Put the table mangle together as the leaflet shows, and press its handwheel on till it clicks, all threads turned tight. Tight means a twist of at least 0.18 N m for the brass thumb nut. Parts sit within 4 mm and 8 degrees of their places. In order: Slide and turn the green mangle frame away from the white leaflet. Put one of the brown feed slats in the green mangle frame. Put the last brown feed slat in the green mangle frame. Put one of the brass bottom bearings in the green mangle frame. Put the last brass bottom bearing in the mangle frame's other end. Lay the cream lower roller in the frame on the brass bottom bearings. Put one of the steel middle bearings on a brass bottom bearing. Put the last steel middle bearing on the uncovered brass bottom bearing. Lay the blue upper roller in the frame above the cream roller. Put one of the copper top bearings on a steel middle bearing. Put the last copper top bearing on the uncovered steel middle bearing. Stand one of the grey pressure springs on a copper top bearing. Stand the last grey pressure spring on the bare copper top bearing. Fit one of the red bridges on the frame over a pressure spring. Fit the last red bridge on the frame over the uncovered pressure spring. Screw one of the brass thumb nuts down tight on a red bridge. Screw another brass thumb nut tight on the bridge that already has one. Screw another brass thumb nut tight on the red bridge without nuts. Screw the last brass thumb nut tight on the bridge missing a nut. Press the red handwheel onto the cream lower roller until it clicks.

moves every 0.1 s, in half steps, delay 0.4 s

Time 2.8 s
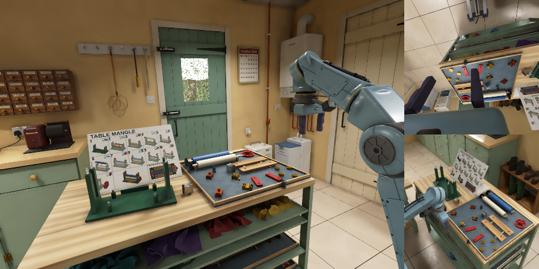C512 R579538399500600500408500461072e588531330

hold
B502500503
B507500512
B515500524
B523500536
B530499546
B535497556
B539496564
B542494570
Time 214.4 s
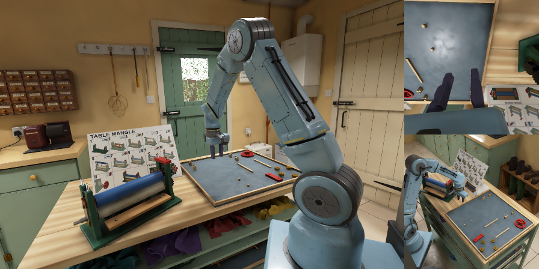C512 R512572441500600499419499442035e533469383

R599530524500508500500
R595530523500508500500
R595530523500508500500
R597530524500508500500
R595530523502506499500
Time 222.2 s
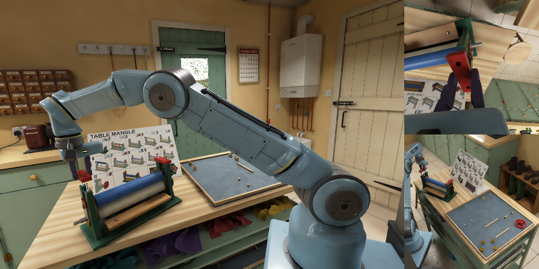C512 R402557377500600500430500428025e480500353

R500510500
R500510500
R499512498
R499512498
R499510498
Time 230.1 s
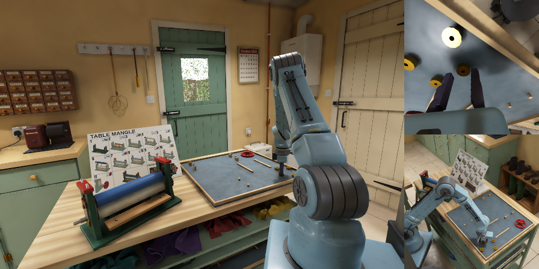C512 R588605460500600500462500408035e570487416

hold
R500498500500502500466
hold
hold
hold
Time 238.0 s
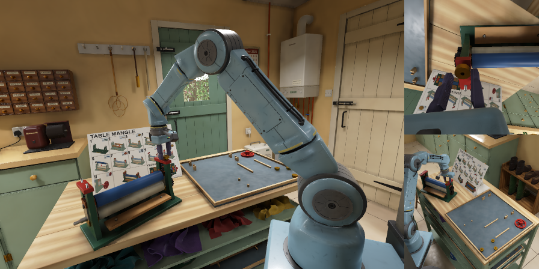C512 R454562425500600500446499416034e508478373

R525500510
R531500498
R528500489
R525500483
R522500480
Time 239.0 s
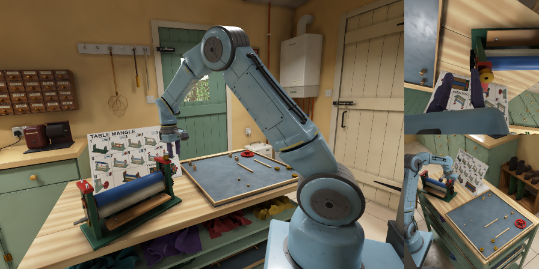C512 R464562427500600500446500416034e514474373

R472500487
R467500500
R468500512
R476500521
R481500522
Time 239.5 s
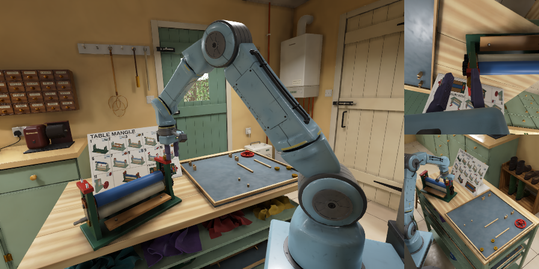C512 R461562420500600500446500416034e513474370

R486500526
R496500532
R509500533
R520500528
R524500521
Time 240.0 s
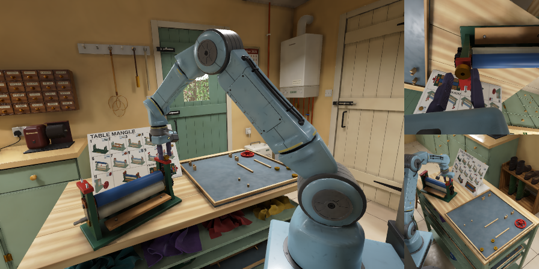C512 R454562425500600499446499416034e508478373

R526500512
R529500501
R528500489
R525500483
R522500480
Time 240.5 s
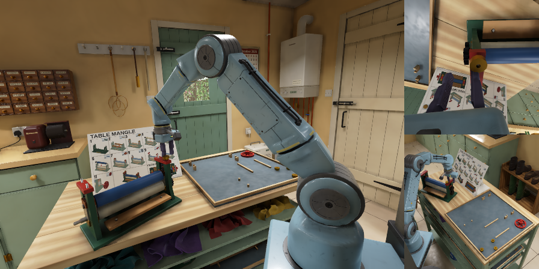C512 R458562431499600500446500416034e510478376

R514500476
R503500472
R492498471
R483498473
R478500481
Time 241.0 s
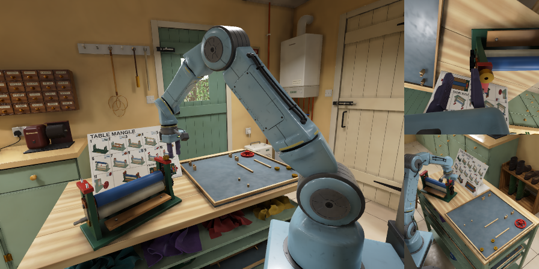C512 R465562426500600500446500416034e514474373

R472500489
R467500500
R469500514
R476500521
R479500522
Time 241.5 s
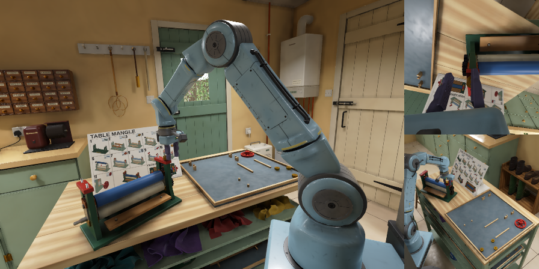C512 R461562420500600500446500416034e513474371

R486502526
R496502532
R510502532
R520502530
R526502522
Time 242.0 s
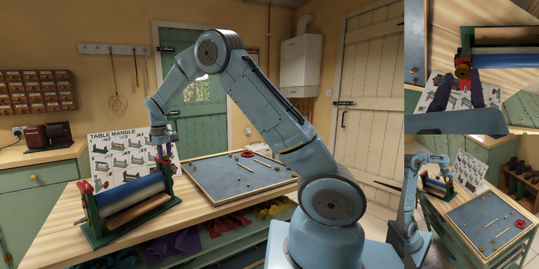C512 R454562425500600499446499416034e509478374

R526500512
R529500501
R530500490
R525500483
R520500480
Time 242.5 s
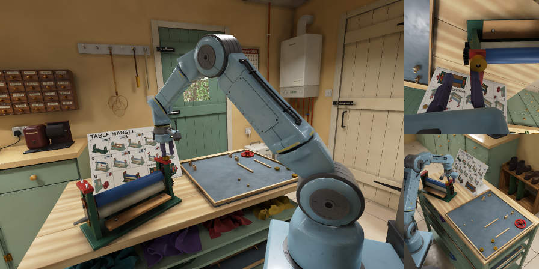C512 R459562431499600500446500416034e510478377

R512500476
R505500472
R492500471
R485500473
R478500481
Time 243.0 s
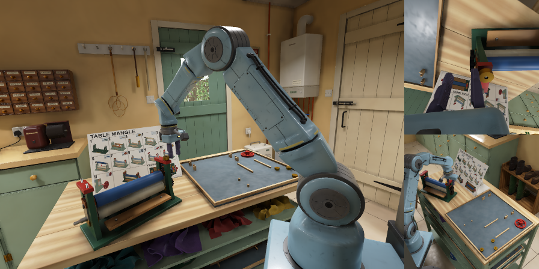C512 R465562426500600500446500416034e514474374

R472500489
R467500500500500500500
R468500510500500500466
R468500512
hold
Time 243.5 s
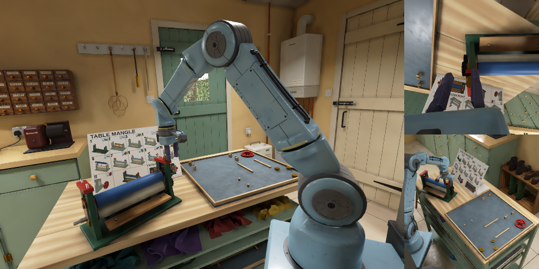C512 R461562420500600500446500416034e513474371

hold
hold
hold
R502498499500502500500
R500498500500514500500
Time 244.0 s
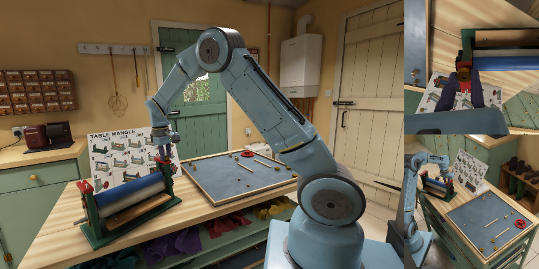C512 R457563422500600500446500416025e510476372

R501498502500526500500
R499498502500528500500
R499498502500524500500
R501498502500514500500
hold
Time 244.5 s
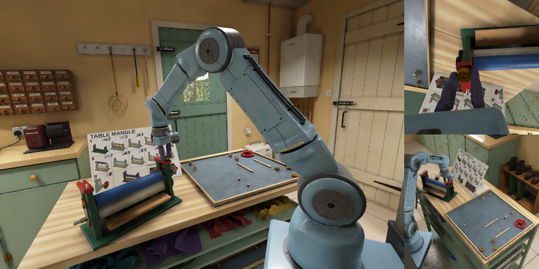C512 R457563422500600499437500422025e510476372

hold
R500498500502504499510
R500498500502504499509
R502500501500502500500
R502500501
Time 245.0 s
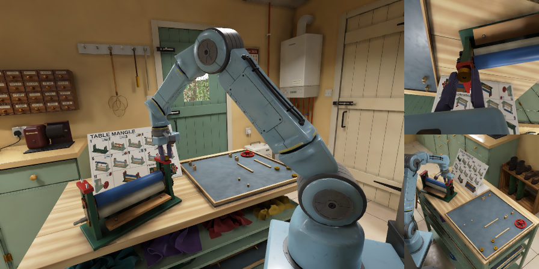C512 R456563422500600499431500427025e509477371

hold
hold
R500488500
R500474500
R509460502e512488489
R519456508
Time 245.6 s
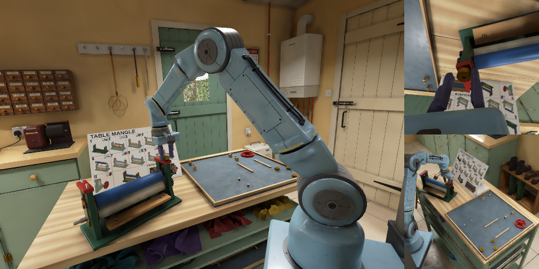C512 R456562422500600500430500428034e509477371

R530466513500498500500
R542482518
R565500527500496500500
R583512534500494500500
R593520540500492500500
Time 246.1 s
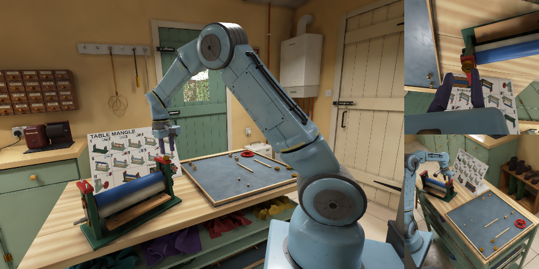C512 R459554423500600500430500428034e513473369

R595526539500492500500
R597530539500492500500
R597532541500492500500
R595532539500492500500
R597530539500492500500
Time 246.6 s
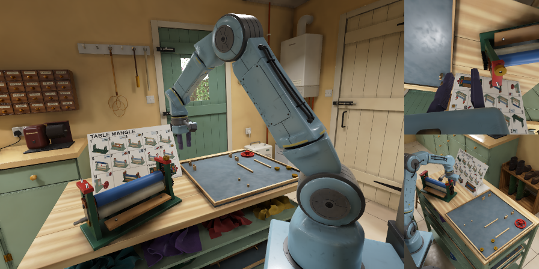C512 R479556432500600500434500425034e523469373

R597530541500490500500
R597530541500490500500
R597532539499490498500
R597532539502490499500
R595530539502490499500
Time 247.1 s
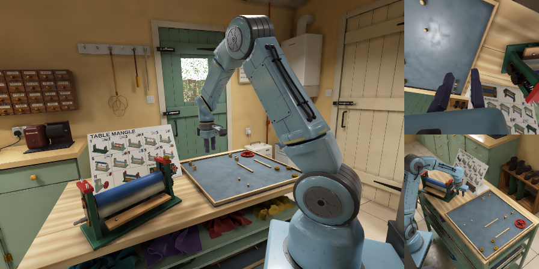C512 R509565444499600500441499419034e532469381

R595530539500490500500
R597532541500492500500
R597530541500492500500
R595530539500490500500
R597530541500490500500
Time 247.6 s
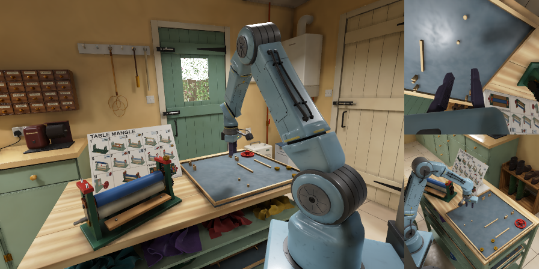C512 R535574455500600500450500414034e541472392

R597532541500492500500
R597532539502494499500
R597532539502494499500e545534546
R595530539500494500500
R584530536500494500500
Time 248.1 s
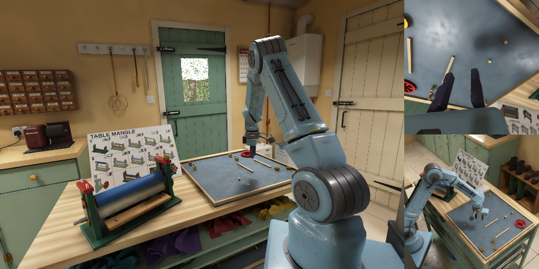C512 R559582465500600499456499410034e553478405

R574530530
R551526520502498499500
R530518513
R512510505
R502502501
